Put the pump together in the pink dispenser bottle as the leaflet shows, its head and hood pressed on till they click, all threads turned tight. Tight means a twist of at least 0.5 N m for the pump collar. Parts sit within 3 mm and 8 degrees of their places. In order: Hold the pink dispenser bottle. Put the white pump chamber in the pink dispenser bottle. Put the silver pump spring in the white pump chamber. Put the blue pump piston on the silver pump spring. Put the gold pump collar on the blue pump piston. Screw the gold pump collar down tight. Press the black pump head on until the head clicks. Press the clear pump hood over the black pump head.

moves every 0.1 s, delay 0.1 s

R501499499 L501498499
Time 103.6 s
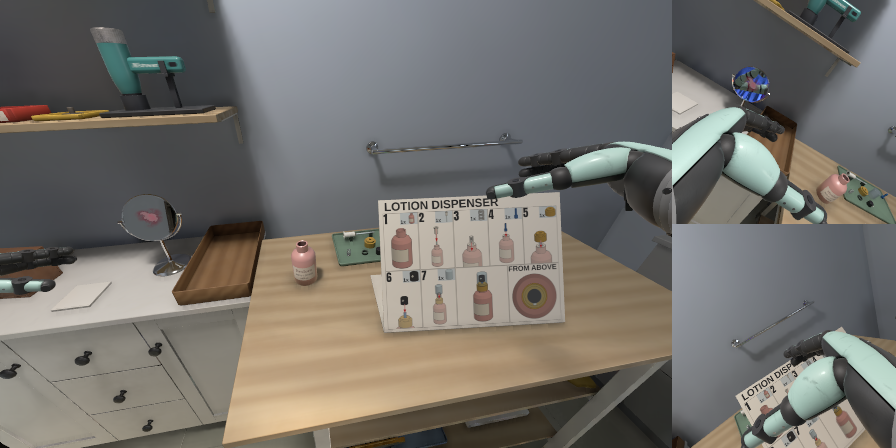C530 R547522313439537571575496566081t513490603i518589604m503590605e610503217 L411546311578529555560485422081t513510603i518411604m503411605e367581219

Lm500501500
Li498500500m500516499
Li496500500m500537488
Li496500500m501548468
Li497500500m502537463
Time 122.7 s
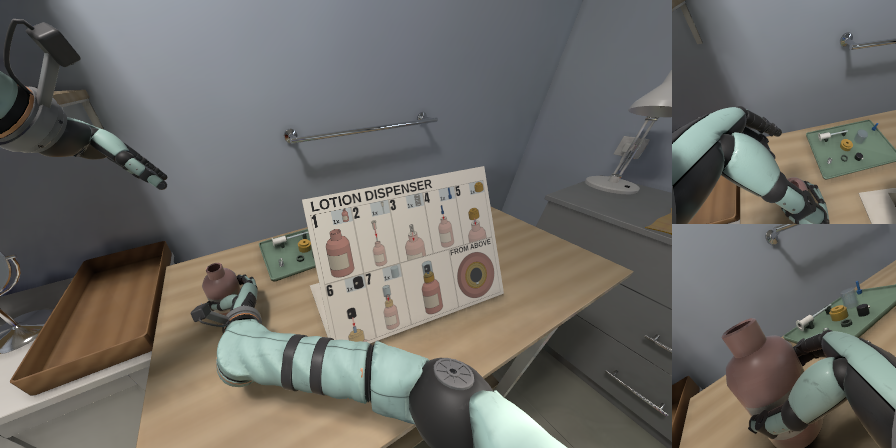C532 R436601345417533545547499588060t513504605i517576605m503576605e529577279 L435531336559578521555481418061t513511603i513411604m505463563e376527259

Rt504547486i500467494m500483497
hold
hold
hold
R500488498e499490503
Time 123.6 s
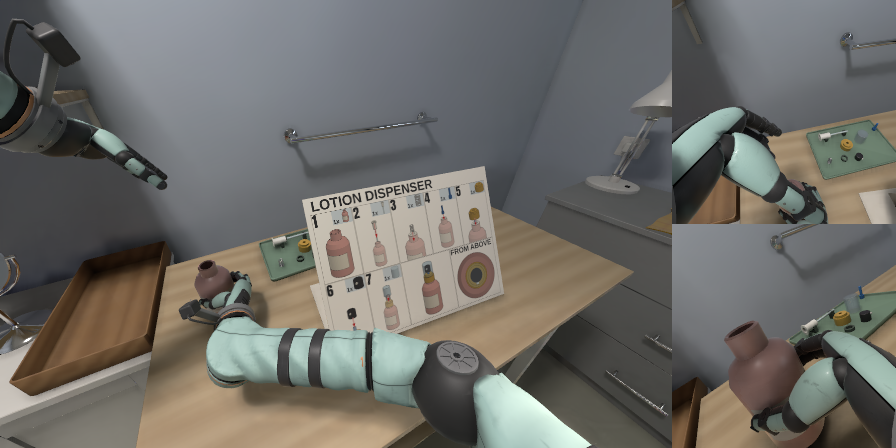C532 R433595339415533542544500590060t512504604i519576605m503576605e530571281 L435531336559578521555481418061t513511603i513411604m505463563e376527259

R487496465500495501500e496500498
R486498465500495501500
R486497466500494500500
R489498471500495500500
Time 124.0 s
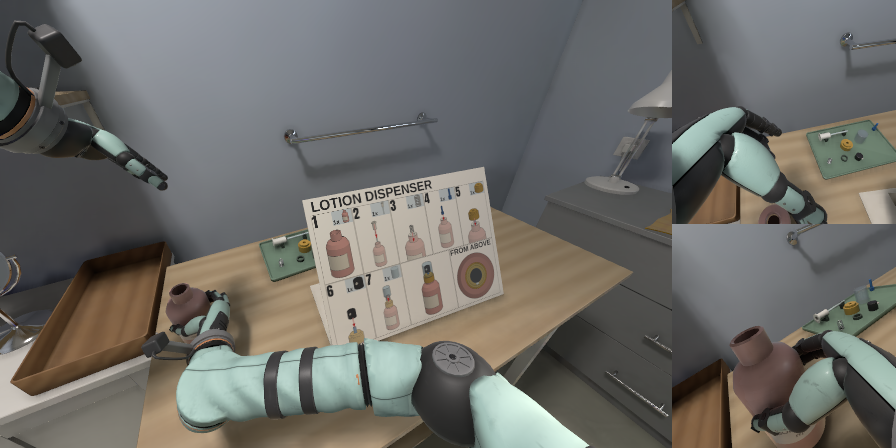C532 R427595324412533535537500593060t511504604i519576605m503576605e529572281 L435531336559578521555481418061t513511603i513411604m505463563e376527259

R493498479500497500500
R497498489500498500500t507547486i498468494
hold
R501497498
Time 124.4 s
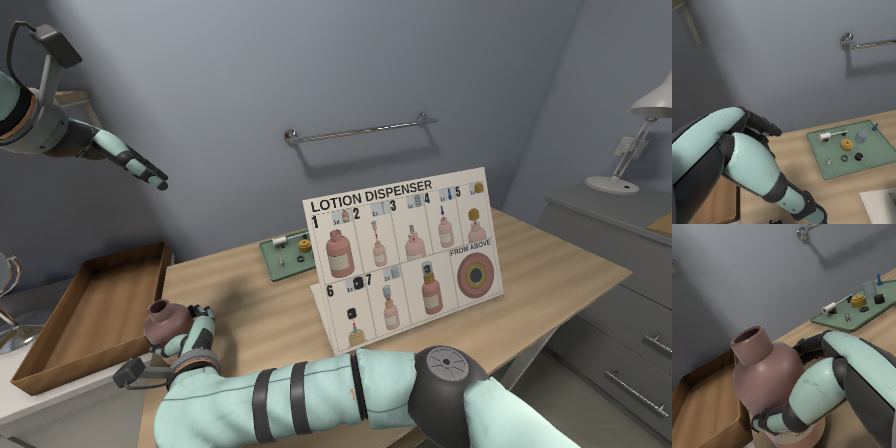C532 R424595318411533532534500594060t513504604i517576605m503576605e528572280 L435531336559578521555481418061t513511603i513411604m505463563e376527259

hold
B501499499
B508494491
B518484477
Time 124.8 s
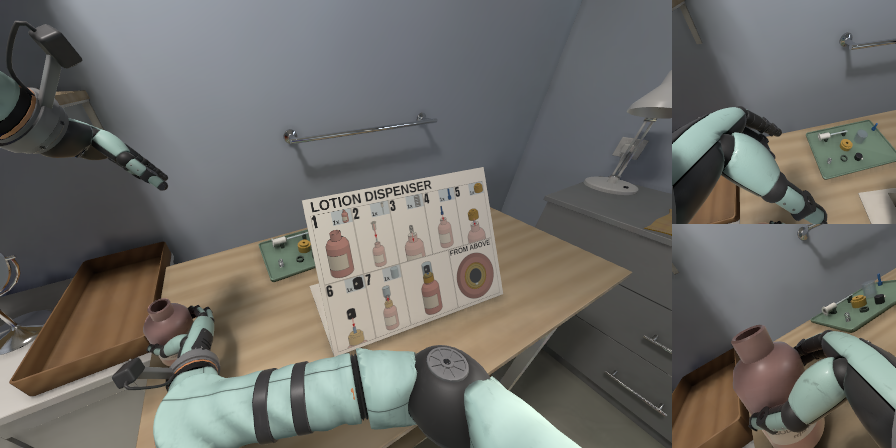C532 R425595319411533532534500594059t514504605i517576605m502576605e529572282 L435531336559577522554481418061t513511603i513411604m505463563e378528261

B527476466
B531473463
B527476468
B516486480
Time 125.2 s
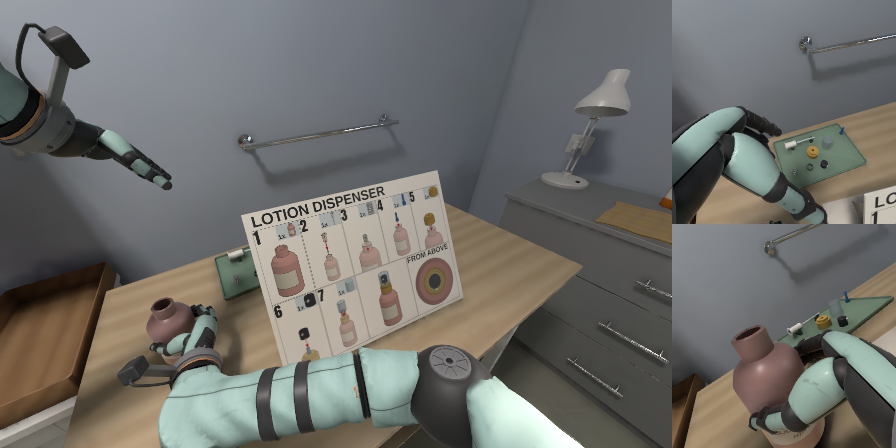C533 R424595318411532531534501594059t514504605i517576605m502576605e526572278 L435531336559578521555481419061t513511603i513411604m505463563e374527258

hold
Rt503547486
hold
hold
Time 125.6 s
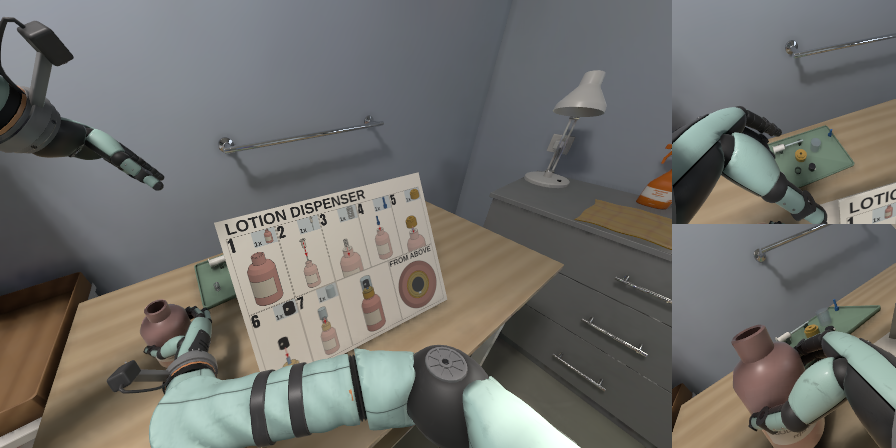C532 R424594318411533532534499594059t513504604i517576605m502576605e528572281 L435531336560577522555481418061t513511603i513411604m505463563e377527260

hold
hold
hold
hold
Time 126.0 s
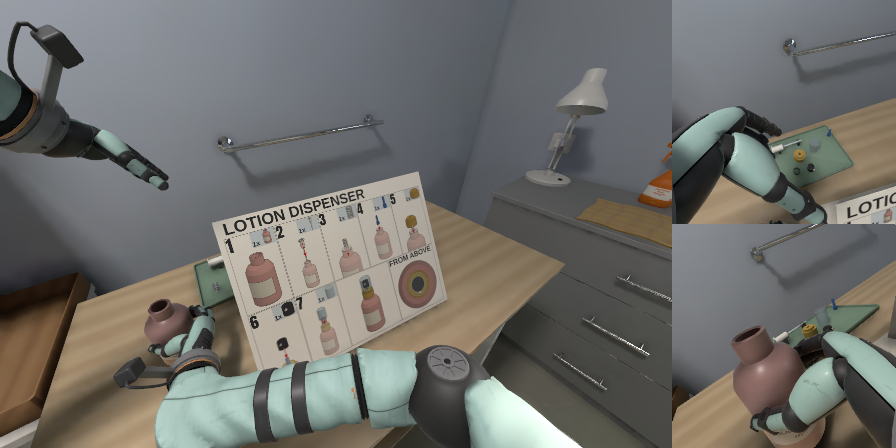C532 R424594318411533532534500594059t512504604i517576605m502576605e527572280 L435531336559578521555481418061t513511603i513411604m505463563e376527259

hold
hold
R504503502500500498500 Lt500495501i500505501
R504508502500499496500 Lt500489501i500511501
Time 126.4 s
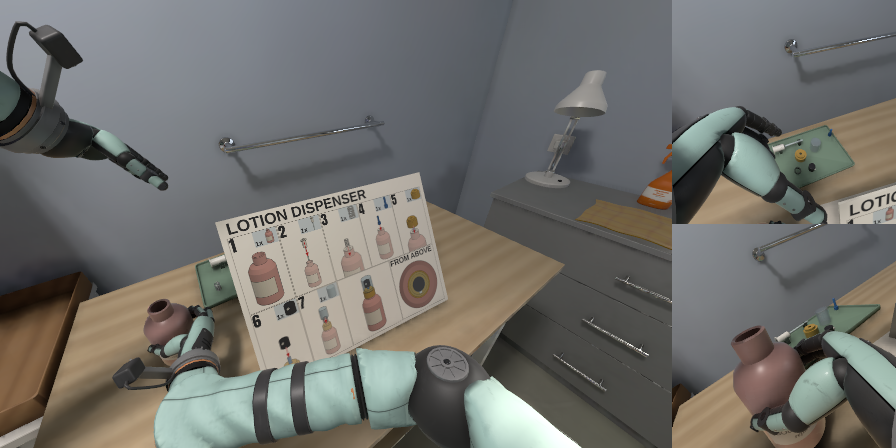C532 R424595319411534532534500594059t512504604i517576605m502576605e528572280 L435531336559578521555481418059t513510603i513412604m505463563e376527260

R502508501 Lt500488501i500512501
R501506499 Lt500487500i500513500
Lt500488500i500513500
Lt500499500i500502500
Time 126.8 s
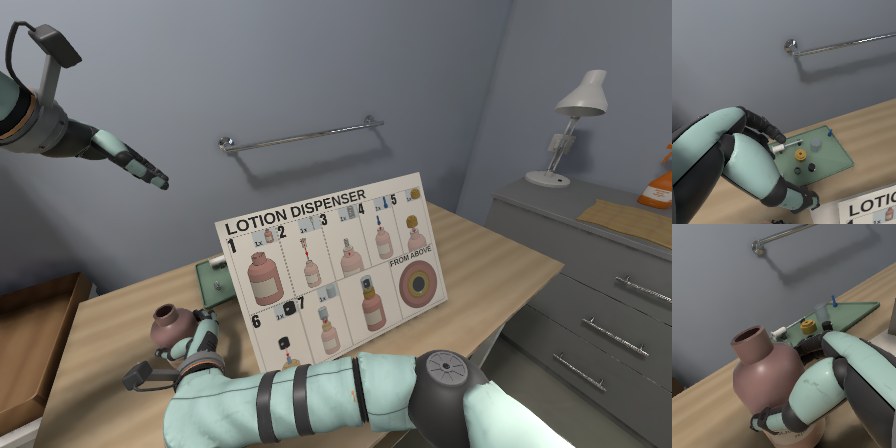C532 R425599319412536531533499594059t512504604i517576605m502576605e528574280 L435531336559578521555481418036t513495604i513428605m505463563e376527259

R502499499 Lt500487499i500513499m500500498
Lt500498500i500502500m500500499
Lt500497500i500503500
Lt500494500i500506500
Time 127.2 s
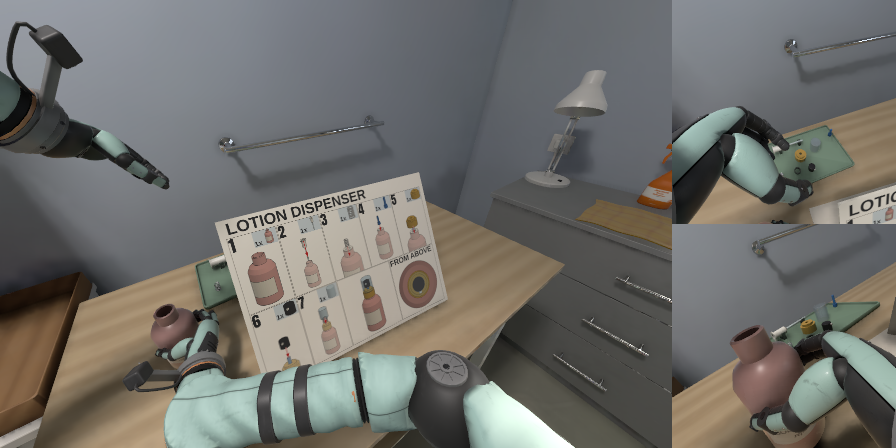C532 R425599319412536531533499595059t513504604i517576605m503576605e528574280 L435531336559578521555481418027t513489604i513435605m505463562e376527260

Lt500499500i500499500m500500501
L502498499
hold
hold
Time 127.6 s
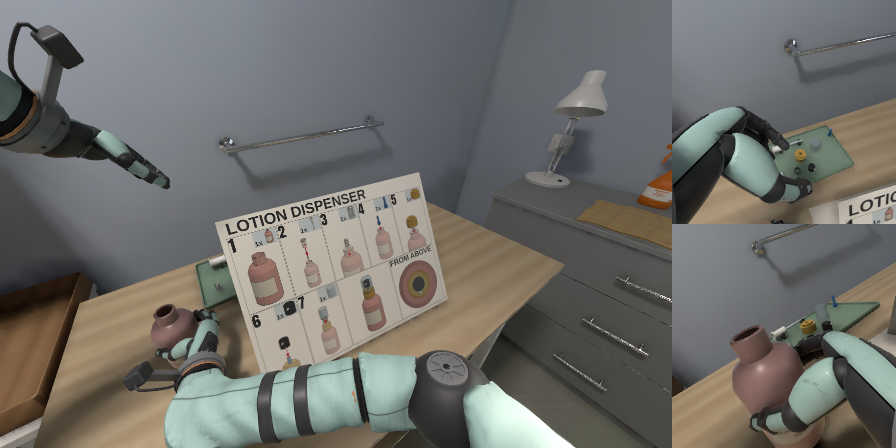C532 R425599319412536531533499595059t513504604i517576605m503576605e528574280 L435531336559578521555481418026t513487604i513434605m505463562e376527260

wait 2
L501499500
L502507507498502498500
L503523520494504495500e503504510
L501540533491505492500e505507515
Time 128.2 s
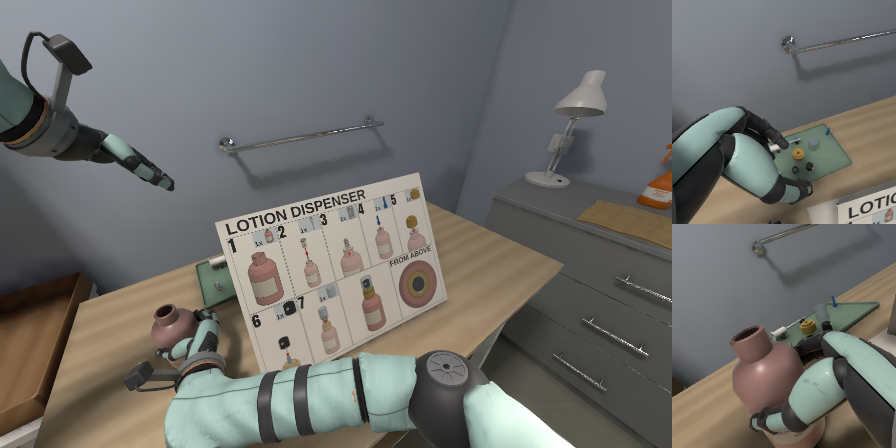C532 R425599320412536531533499594059t513504604i517576605m503576605e528574280 L436536341563576516551475418027t513488604i513434605m505463562e377528262

L496554544492505490500e507509519
L486568551495503491500e508512521
L473577552500500495500e508514520
L460580547504497500500e509515520
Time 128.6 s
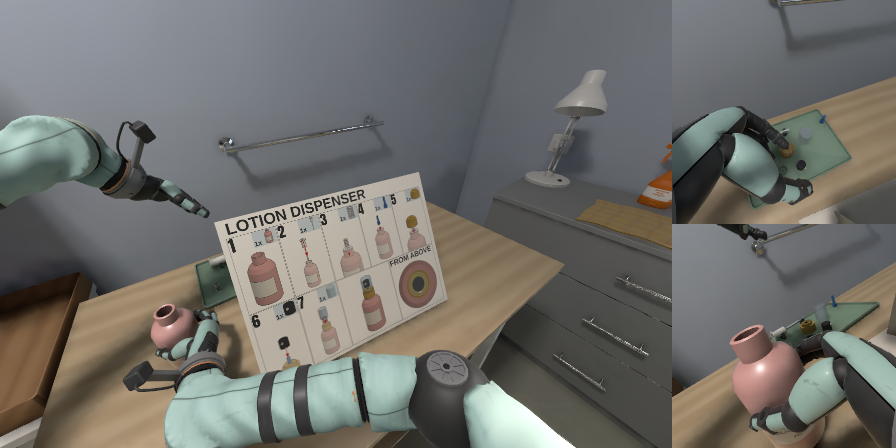C532 R425599319412536531533499594059t513504604i518576605m503576605e528574280 L430565362572569505543462418027t513488604i513434605m505463562e380533270

L450574538507495506500e509515517
L447562528509494511500e507512515
Rt503547486m502483497 L453546517509495512500e506509512
L468528509506497510500e505506508
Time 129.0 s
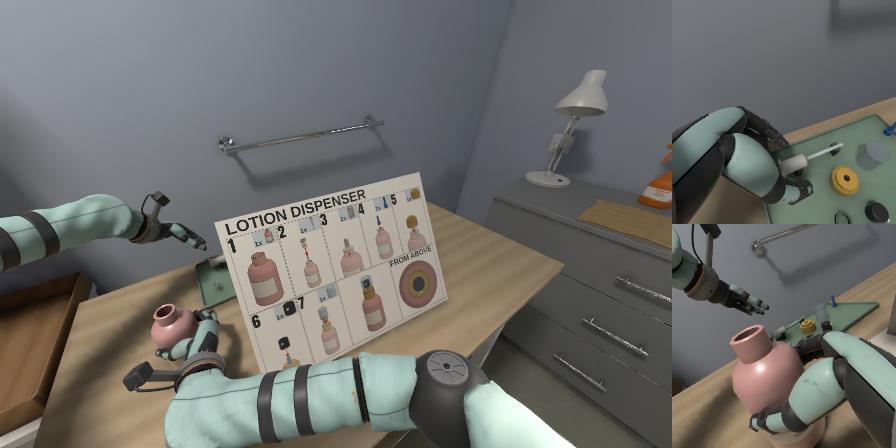C532 R425599319412536531533499594059t513504604i518576605m503576605e528574280 L409593376563576517551476418027t513488604i513434605m505463562e383538276

L484512503e504504506
L496502500502499502500
hold
hold
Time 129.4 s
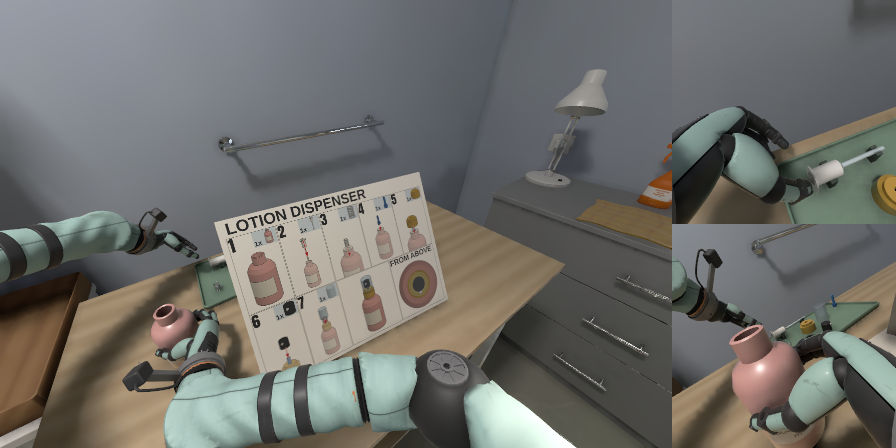C532 R425599319412536531533499594059t513504604i518576605m504576605e528574280 L404597377559578520553481418027t513488604i513434605m505463562e383538277

L509505501
L516512502
L515515502
L511515501
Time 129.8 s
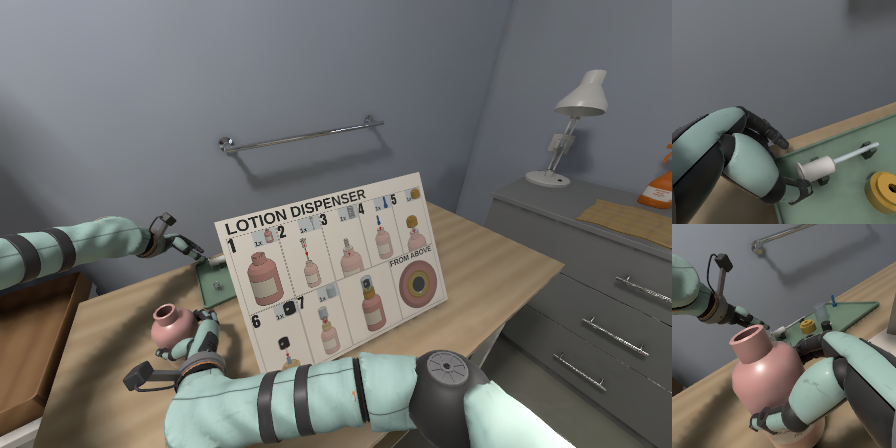C532 R425599319412536531533499594059t513504604i518576605m504576605e528574280 L409602378559578520553481418027t513488604i513434605m505463562e385540279

L506515499
L503514499
L501507499
hold
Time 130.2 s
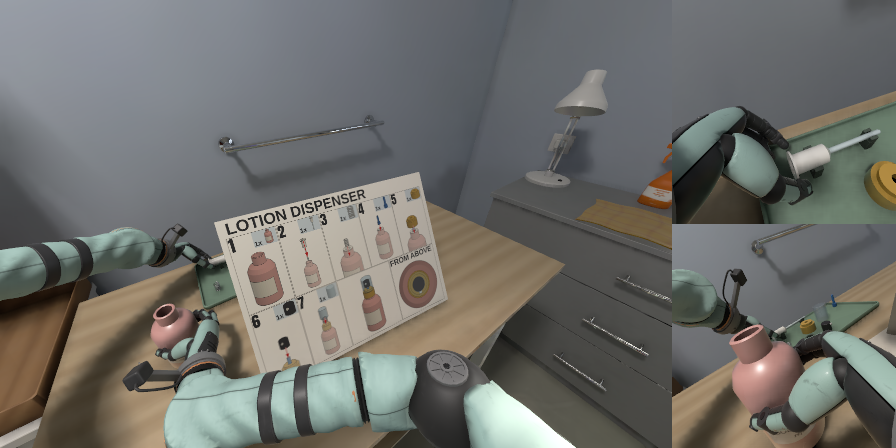C532 R425599319412536531533499594059t513504604i518576605m504576605e528574280 L410608378559578520553481418027t513488604i513434605m505463562e386542281

hold
Lt500497500i500502500
Lt500495500i500505500
hold
Lt500496500i500504500
Lt500496500i500504500
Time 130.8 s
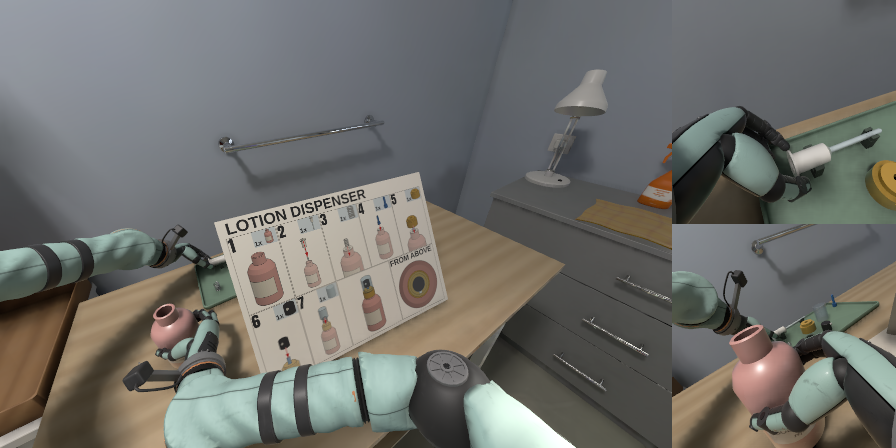C532 R425599319412536531533499594059t513504604i518576605m504576605e528574280 L410608378559578520553481418021t513484604i513438605m505463562e386542281

Lt500496500i500504500
Lt500499500i500504500
Lt500501500i500504500
L501498498i500504500
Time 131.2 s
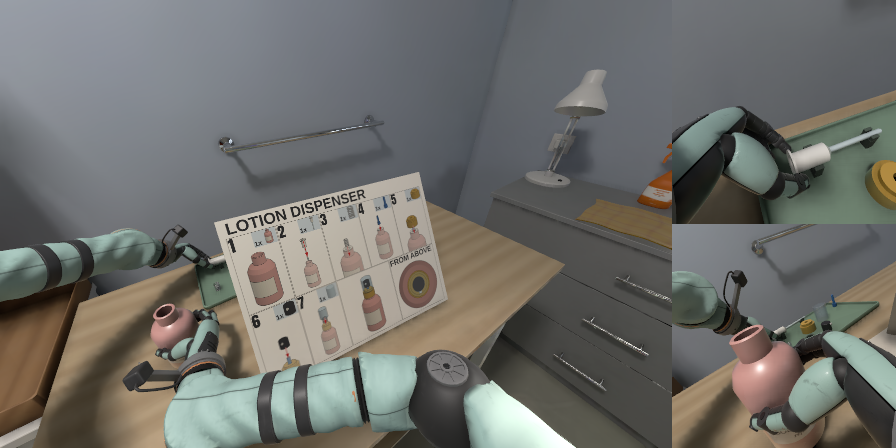C532 R425599319412536531533499594059t513504604i518576605m504576605e528574280 L410608378559578520553481418017t513482605i513442605m505463562e386542281

Lt500499500i499500500
Lt500493499i500504499m500500499
Lt501487498i501508498m500500497
Lt501485496i502513496
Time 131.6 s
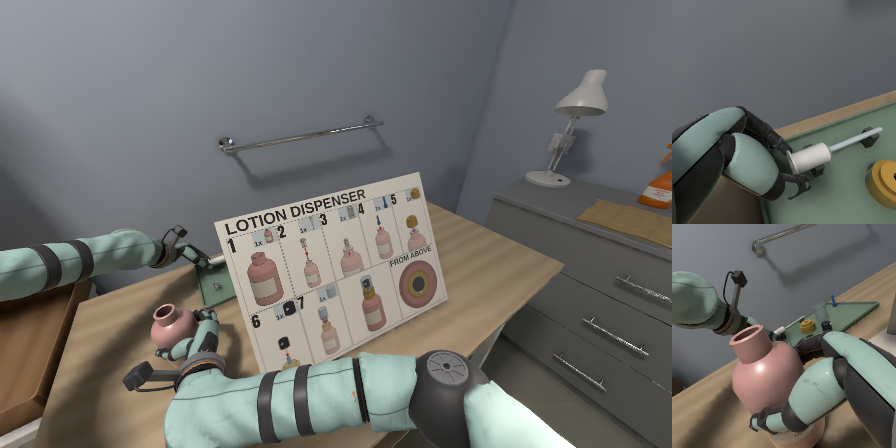C532 R425599319412536531533499594059t513504604i518576605m504576605e528574280 L410608378559578520553481418016t513481605i513443605m505463562e386542281

Lt501486496i502513496m500500497
Lt500489497i501510497m500500497
hold
Lm500500497
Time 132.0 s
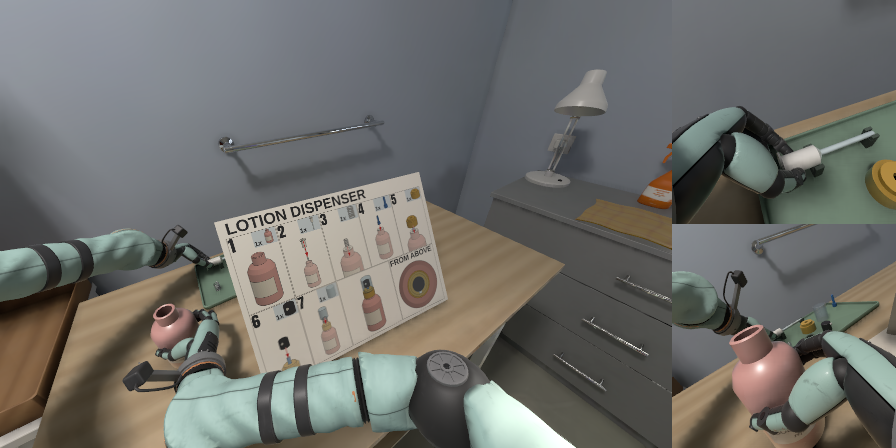C532 R425599319412536531533499594059t513504604i518576605m504576605e528574280 L410608378559578520553481418007t513476603i514448604m505463558e386542281

L501496498t501489497i501510497
L502486498m500500497
L502474498500501501500
L503469496502504503500
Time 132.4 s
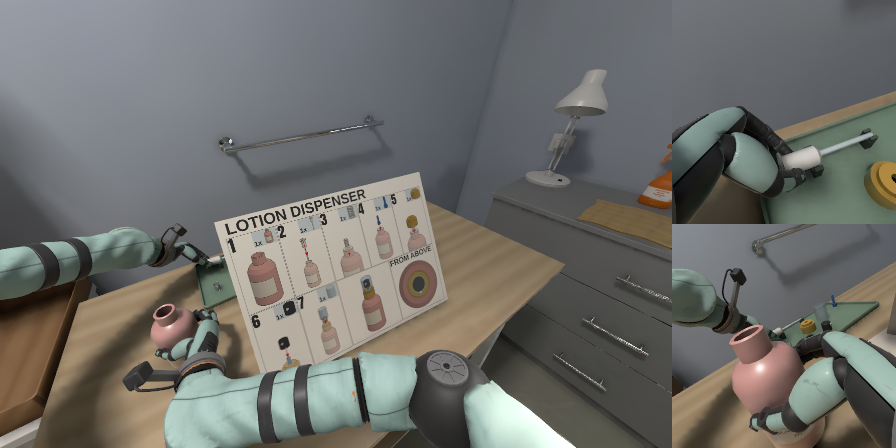C532 R425599319412536531533499594059t513504604i518576605m504576605e528574280 L410604378559578520553481418007t513475604i513448604m505463555e386540280

L505469492504507506500t501489497i502511497m500499498
L506471490507510508500
L508475488508512510500
L508477487508513510500e495490489
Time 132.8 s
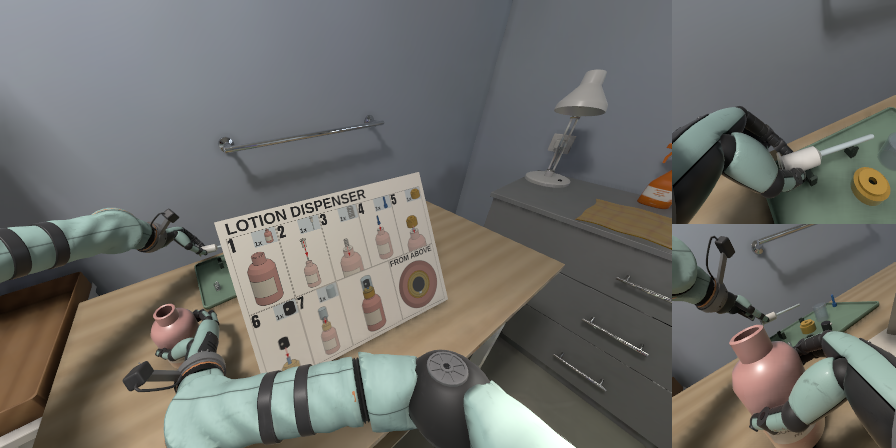C532 R425599319412536531533499594059t513504604i518576605m504576605e528574280 L412592375553582520544493411008t513475604i513448605m505462553e382535274

L508477487508513510500
L508478487508513511500
L508478487508513511500
Rt504547486m500483498 L508477487508513510500
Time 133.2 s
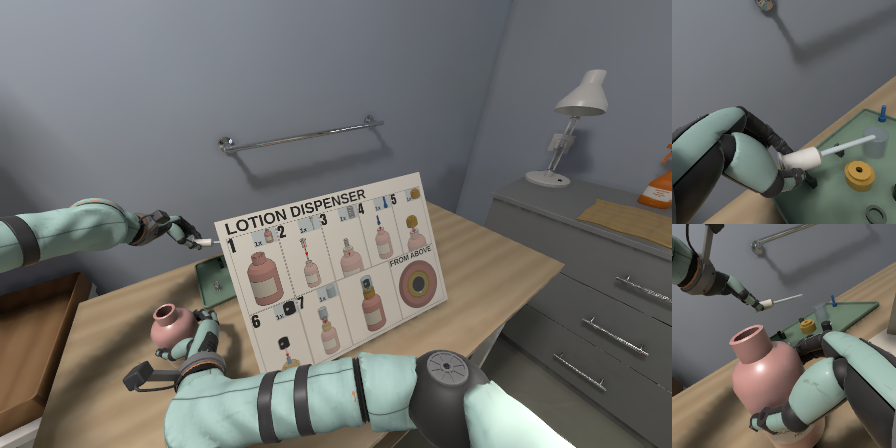C532 R425599319412536531533499594059t513504604i518576605m504576605e528574280 L414583370543588521526511404008t513475604i513448605m505462553e379531268

L509478487508513510500
L509479487508513510500
L508479487508513510500
L507479487508513511500
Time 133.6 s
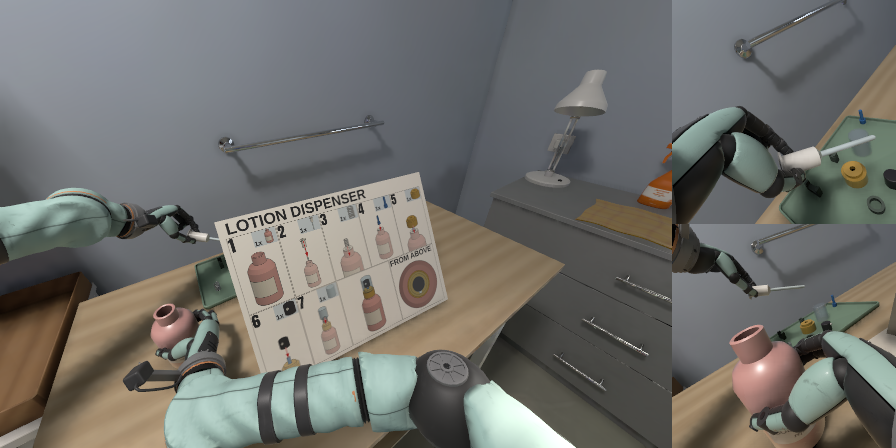C532 R425599319412536531533499594059t513504604i518576605m503576605e528574280 L417574365533591526504526403008t513475604i513448605m505462553e376530262

L507480487508513511500
L507481487508513510500
L507482487507513510500
L507484487507513510500
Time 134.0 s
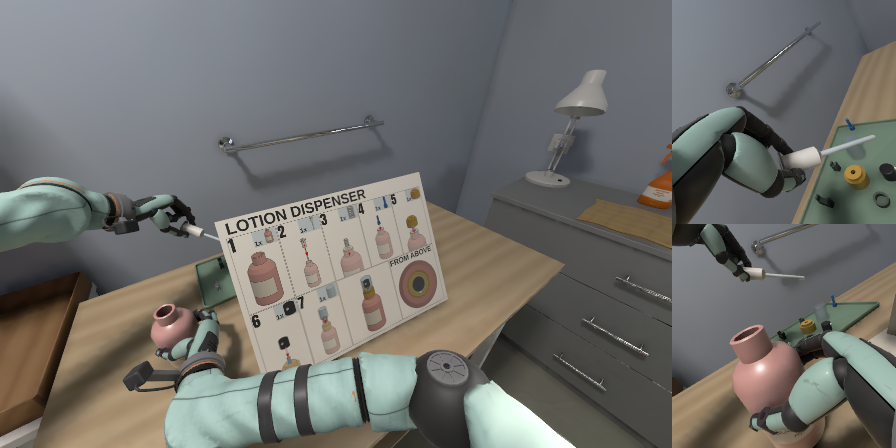C532 R425599319412536531533499594059t513504604i518576605m503576605e528574280 L419566360524592532480537409008t513475604i513448605m505462553e374529257

L506485488508513510500
L506486488508513511500
L505487488508512511500
L505487488508513510500
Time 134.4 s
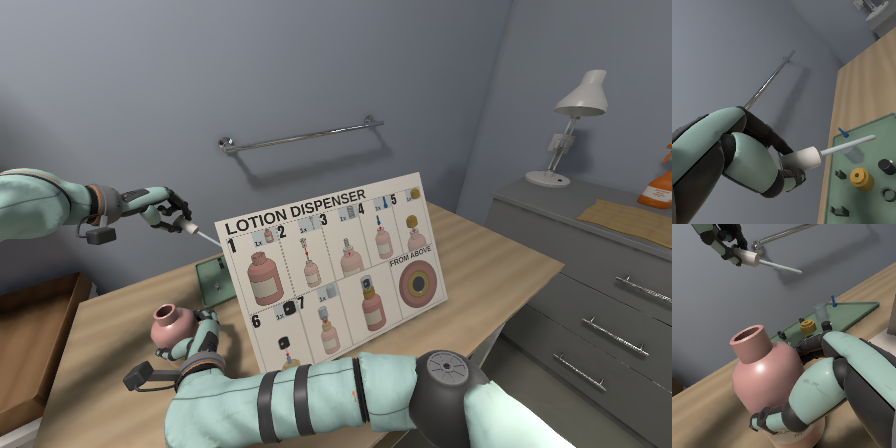C532 R425599319412536531533499594059t513504604i518576605m503576605e528574280 L421561356515591539456542420008t513475604i513448605m505462553e373529253

L505489488508513510500
L504490489508513510500
L504491489508513511500
L503493489508513511500
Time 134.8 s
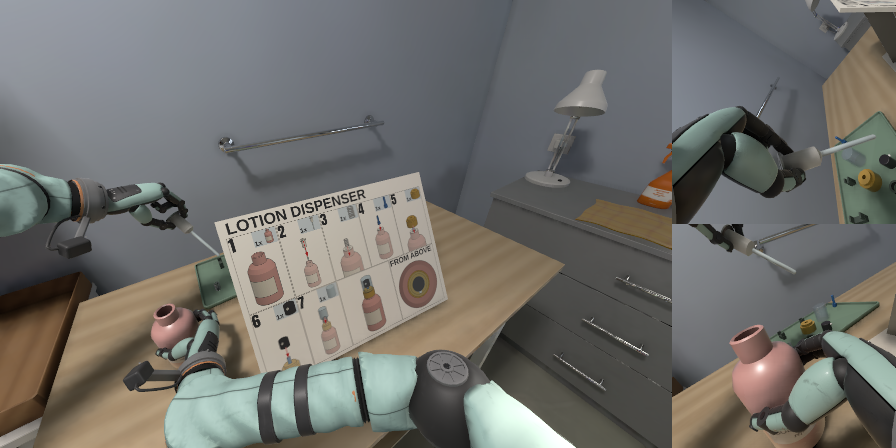C532 R425599319412536531533499594059t513504604i518576605m503576605e528574280 L422556351510587548435542436008t513475604i513448605m505462553e372529249

L503494489508513510500
L503494489508513510500
L502495489508513511500
L502496489508513511500
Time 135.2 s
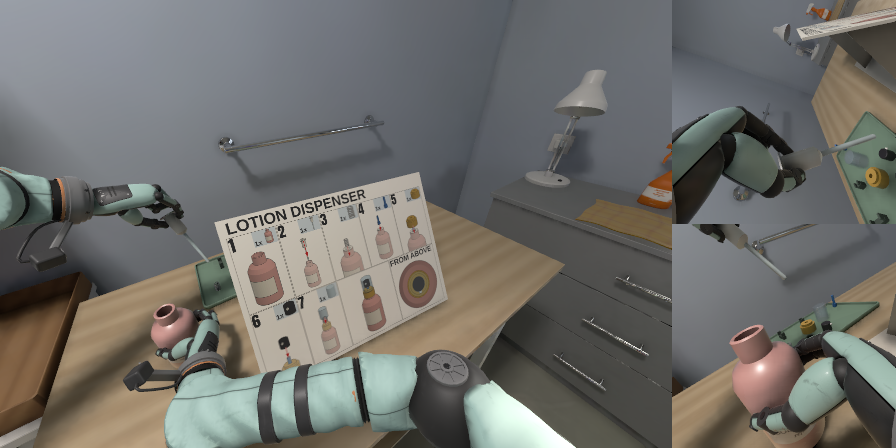C532 R425599319412536531533499594059t513504604i518576605m503576605e528574280 L423554347507582557418537456008t513475604i513448605m505462553e371529246

L502496489508513511500
L502497489508513511500
L502497490508513510500
L501497490508513510500
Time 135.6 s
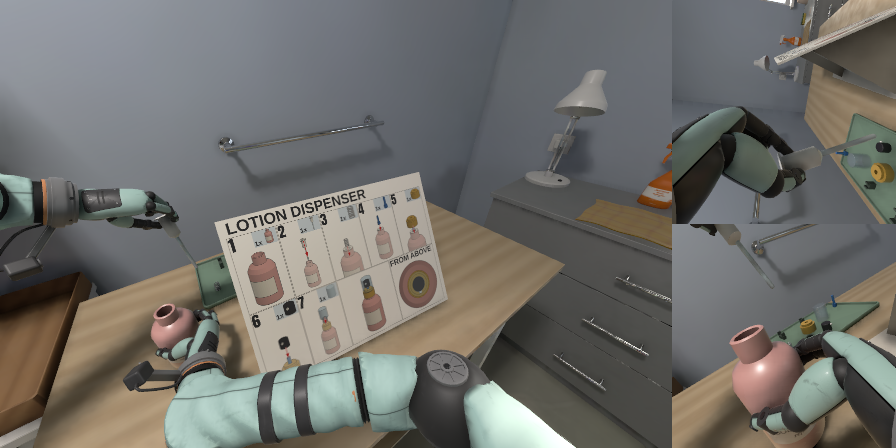C532 R425599319412536531533499594059t513504604i518576605m503576605e528574280 L423553343506575566406527478008t513475604i513448605m505462553e370529243

L501497489508513511500
L501496489508513511500
L501496489508513510500
L502498483508512510500
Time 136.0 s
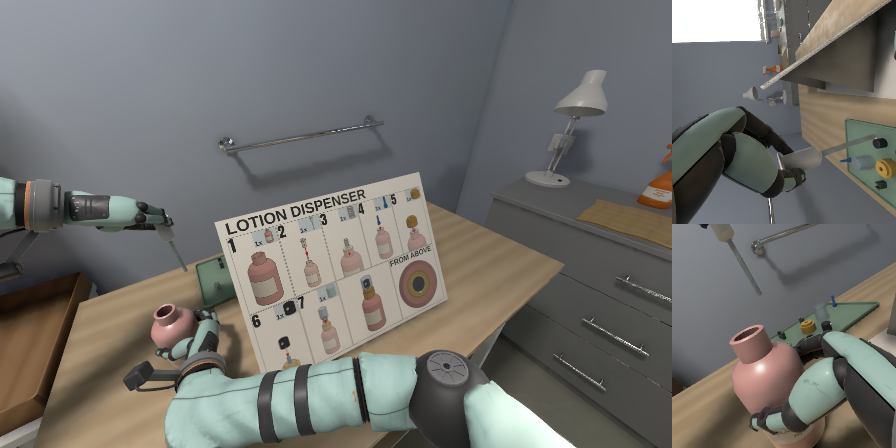C532 R425599319412536531533499594059t513504604i518576605m503576605e528574280 L423552339509567574401513500008t513475604i513448605m505462553e370530241

L502499476507510509500
L503501468504506505500e496508477
L503503463t502489497e496511471
L503503466
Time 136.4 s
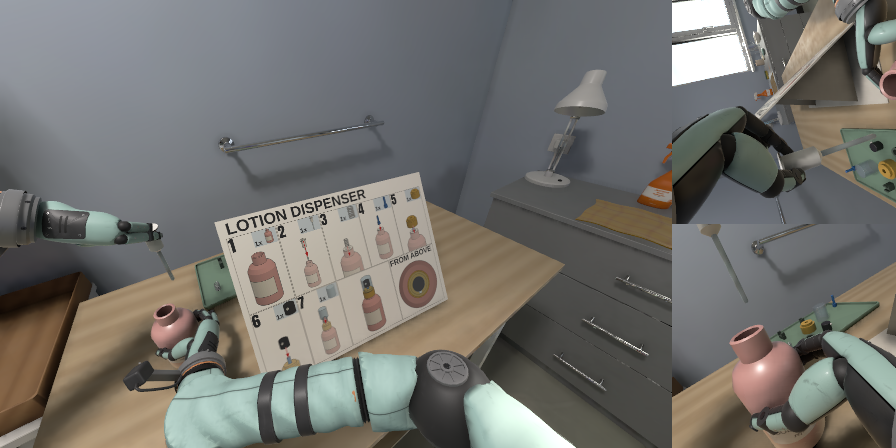C532 R425599319412536531533499594059t513504604i518576605m503576605e528574280 L424553328511561579401502513008t513475604i513448605m505462553e368533230

L502502473
L502501485
hold
hold
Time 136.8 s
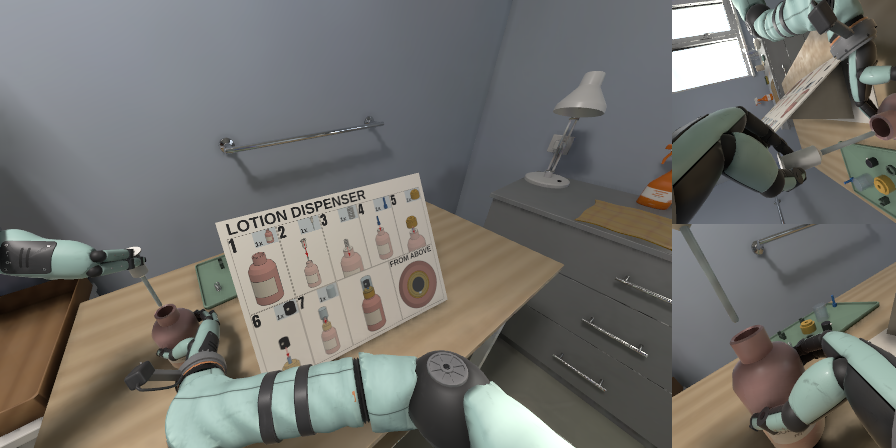C532 R425599320412536531533499594059t513504604i518576605m503576605e528574280 L424555319511561578401502512008t514475604i513448605m505462553e368535223

hold
L501504498
L502511498
L502518498
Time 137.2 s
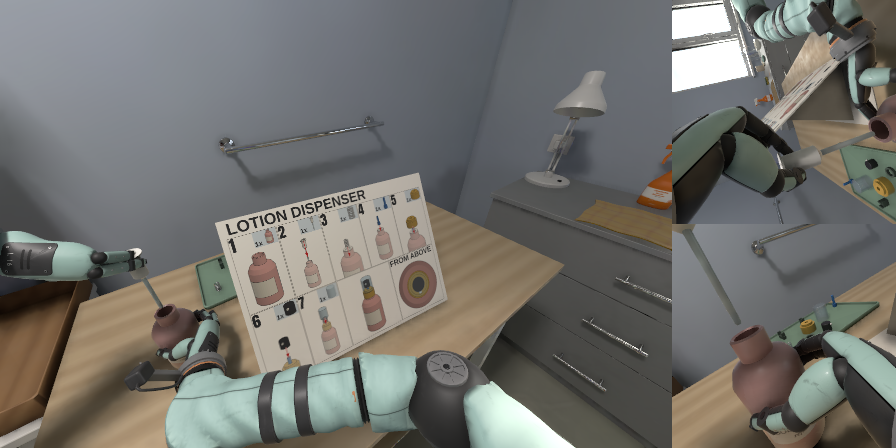C532 R425599320412536531533499594059t513504604i518576605m503576605e528574280 L424557319511561578401502513008t514475604i513448605m505462553e368535223

L501524499
L500527499
L501527499
L501522498
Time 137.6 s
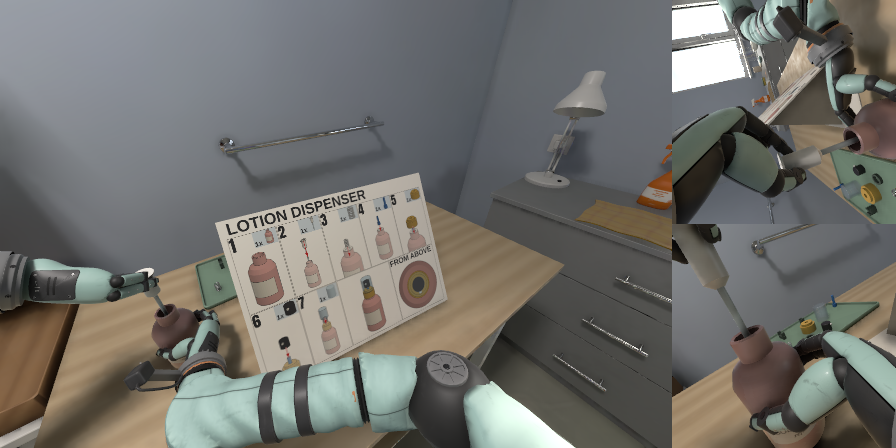C532 R425599320412536531533499594059t513504604i518576605m503576605e528574280 L424568319512561578401503513008t514475604i513448605m505462553e368536223

L501518498500500500500
L501515498
L501513499
L501512499500500500500
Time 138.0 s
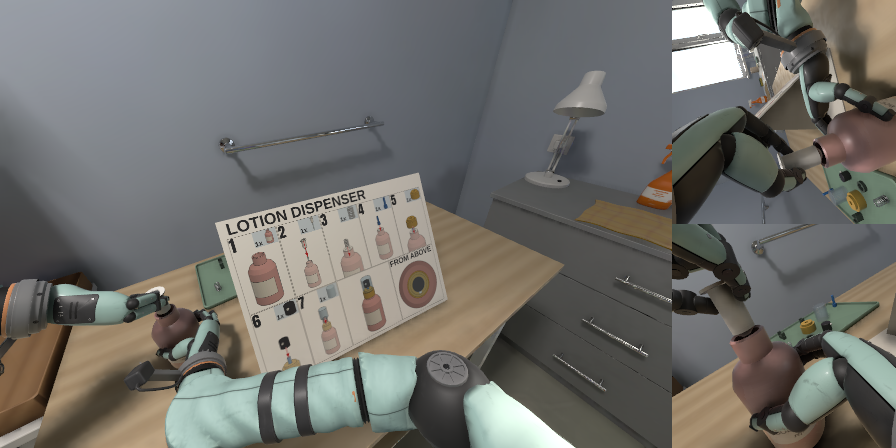C532 R425599320412536531533499594059t513504604i518576605m503576605e528574280 L424577319512561578401503513008t514475604i513448605m505462553e367537224

L501511499
L501506499
hold
Li502512496
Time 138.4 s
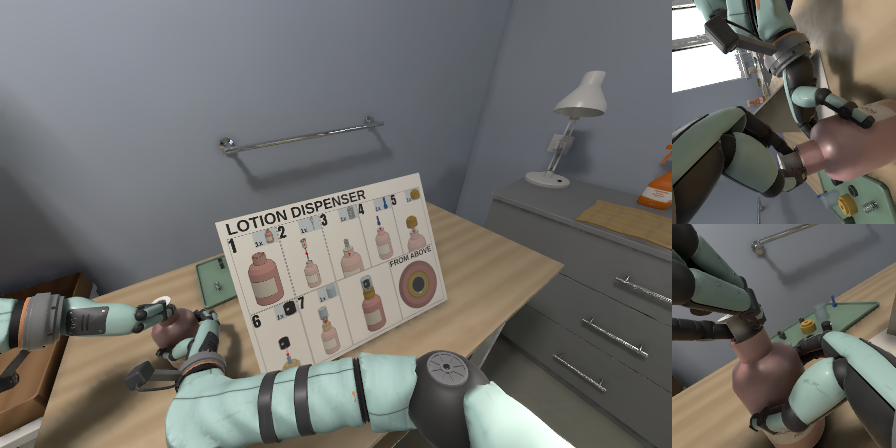C532 R425599320412536531533499594059t513504604i518576605m503576605e528574280 L424581319512561578401503513008t514475604i513448605m505462553e367537224

Lt500492498i501510496
Lt500495499i500506498
Lt500498500i500502500
Lt500500499i500499501
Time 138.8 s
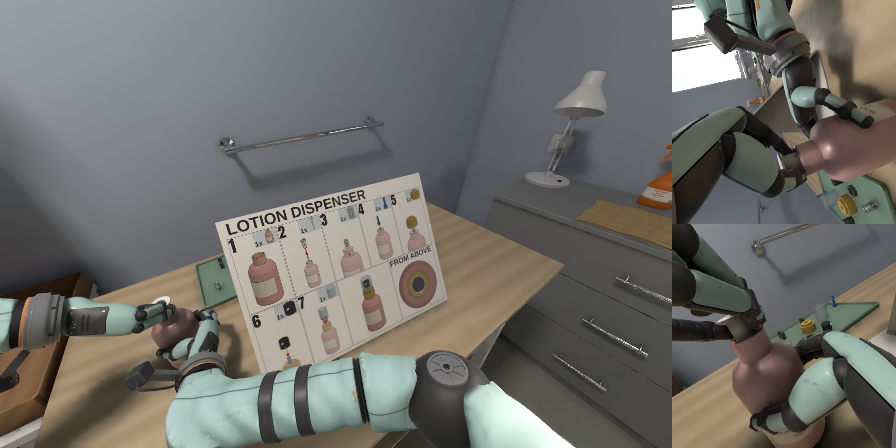C532 R425599320412536531533499594059t513504604i518576605m503576605e528574280 L424581319512561578401503513008t513476604i513448604m506462553e367537225

Lt500501500i500499500
Lt500502500i500498500
Lt500502500i500498499
Lt500506500i500493500m500500501
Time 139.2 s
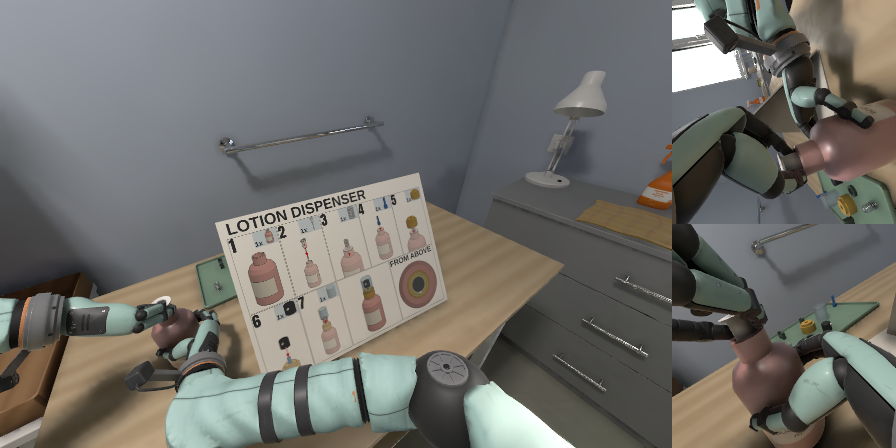C532 R425599320412536531533499594059t513504604i518576605m503576605e528574280 L424581319512561578401503513011t513478604i513446605m506462553e367537225

Lt500508500i500490500m500501505
Lm500502506
Lm500501506
Lm500500505
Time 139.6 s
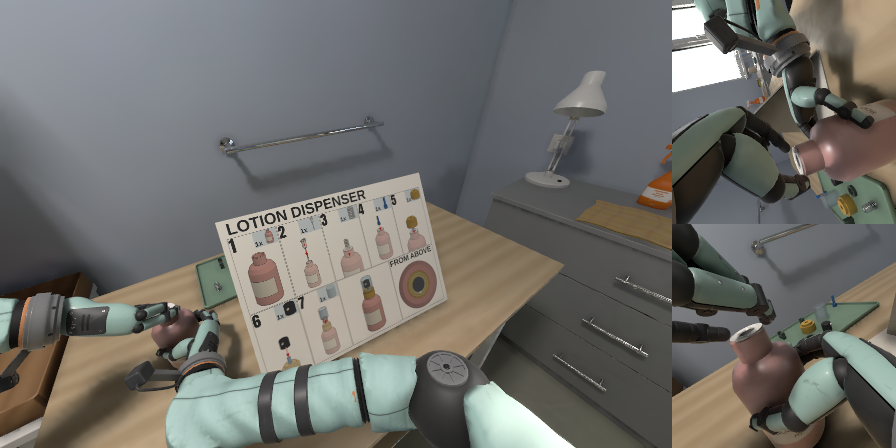C532 R425599320412536531533499594059t513504604i518576605m503576605e528574280 L424581319512561578401503513022t513485604i513436605m506464558e367537225

Li500499500
hold
Lm500500501
hold
hold
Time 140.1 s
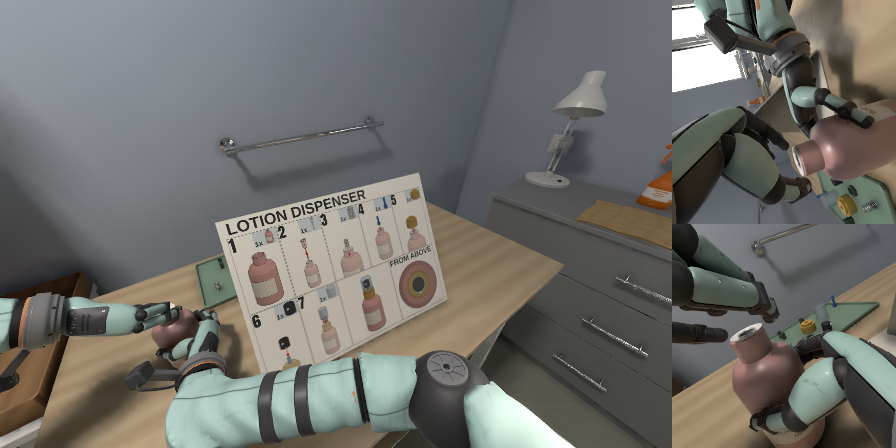C532 R425599320412536531533499594059t513504604i518576605m503576605e528574280 L424581319512561578401503513024t513486604i513435605m506463562e367537225

L500489500499499499500t500496500i500504500
L498481503497497498500
L495484509494493496500t500496500i500504500
L493491515491490493500t500496500i500504500
